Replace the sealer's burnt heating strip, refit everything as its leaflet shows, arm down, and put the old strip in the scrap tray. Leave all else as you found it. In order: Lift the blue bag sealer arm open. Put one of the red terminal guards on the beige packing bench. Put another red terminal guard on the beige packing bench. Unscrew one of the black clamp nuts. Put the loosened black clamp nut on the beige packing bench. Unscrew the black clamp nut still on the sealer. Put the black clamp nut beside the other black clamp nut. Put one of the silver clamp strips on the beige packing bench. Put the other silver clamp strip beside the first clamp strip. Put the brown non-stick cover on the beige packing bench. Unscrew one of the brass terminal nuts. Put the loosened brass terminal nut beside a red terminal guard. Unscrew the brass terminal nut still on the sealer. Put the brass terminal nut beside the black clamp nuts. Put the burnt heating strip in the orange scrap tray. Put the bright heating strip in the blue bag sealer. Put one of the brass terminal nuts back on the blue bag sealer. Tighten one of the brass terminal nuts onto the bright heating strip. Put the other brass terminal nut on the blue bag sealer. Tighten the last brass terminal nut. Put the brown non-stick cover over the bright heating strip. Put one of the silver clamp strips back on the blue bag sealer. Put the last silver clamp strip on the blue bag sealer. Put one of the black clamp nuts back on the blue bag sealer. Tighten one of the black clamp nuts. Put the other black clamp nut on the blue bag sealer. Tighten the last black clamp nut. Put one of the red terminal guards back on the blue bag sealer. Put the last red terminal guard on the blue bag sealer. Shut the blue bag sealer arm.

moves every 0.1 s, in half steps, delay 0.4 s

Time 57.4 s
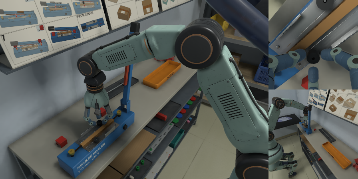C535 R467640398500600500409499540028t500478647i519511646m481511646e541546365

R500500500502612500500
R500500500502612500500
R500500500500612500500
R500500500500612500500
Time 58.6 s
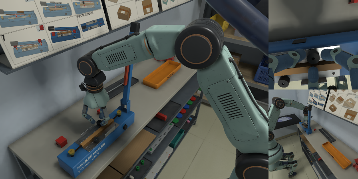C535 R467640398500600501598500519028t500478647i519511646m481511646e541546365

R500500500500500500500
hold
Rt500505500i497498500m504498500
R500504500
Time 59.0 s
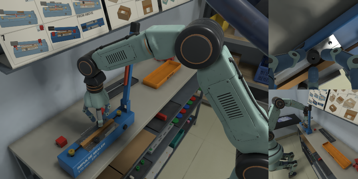C535 R467640398500600500598500479028t500478647i519511646m481511646e541546365

R500508500t500505500i496498500m504498500
Rt500504500i496498500m504497500
Rt500499500i496498500m503498500
R500502500t500503498i497498498m503498498
R500502500500492500500t500509496i491494495m510494494
R500502500500452500500t500515493i485491490m516490489
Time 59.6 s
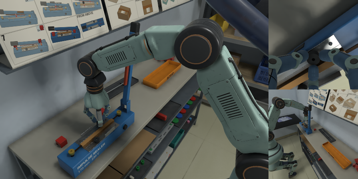C535 R467641398500600500598500479020t500483647i516510646m485509646e540546365

R500502500500412500500t500513494i486492492m515492491
R500502500500392500500t500506497i494496497m508496496
R500504500500386500500t500502499i494497497m508497497
R500504500500386500500t500503499i493496497m509496496
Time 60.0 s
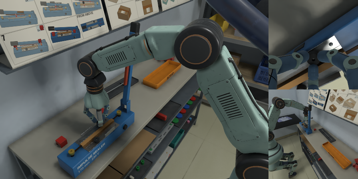C535 R467641398500600500599500486016t500484646i514508645m486508646e540547365

R500504502500388500500t500504498i492495496m510496495
R500504502500388500500t500505497i491495495m511495494
R498504500500388500500t500506497i490494494m512495494
R498504500500386498500t500507497i489494494m513494493
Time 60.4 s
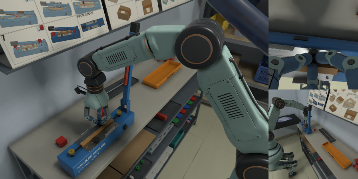C535 R467641398499600501579500562009t500489644i512507644m488506644e541546365

R498504500500386498500t500508496i488493493m514494492
R498506500498386500500i487493492m515493491
R500506500498388500500t500509496i486492492m516493491
R500506500500388500500
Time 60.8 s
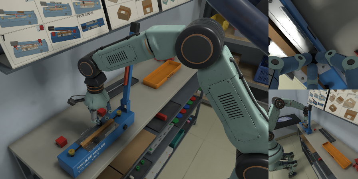C535 R467641398499600501507499600009t500489644i512506644m488505645e541546365

R498506500500386500500
R498506500500386498500
R498506500500386498500
R500506500500388500500
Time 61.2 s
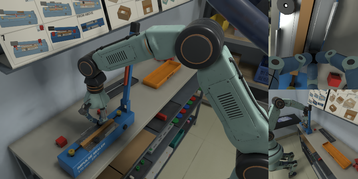C535 R467641398499600501430499571009t500489644i512506644m488505645e541546365

R500506500500386500500
R500506500500386500500
R500506500500386498500
R500506500500388498500
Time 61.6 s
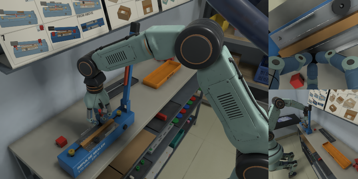C535 R467640398500600501400500494009t500489644i511506644m488505645e541546365

R500506500498388500500
R500506500498388500500
R500506500500388500500
R500506500500388500500
